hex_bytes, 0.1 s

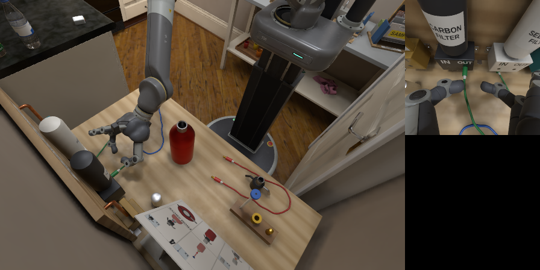R -241 688 333, -49 72 -49, -72 -3 69, 32, tips 0 -29 158, 30 123 158, 0 26 160, -30 125 157. Camera 792, 7 84 54, 100 -8 0

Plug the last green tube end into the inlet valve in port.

7A69407E08277C373ECC6800800800800800800800800800800800800
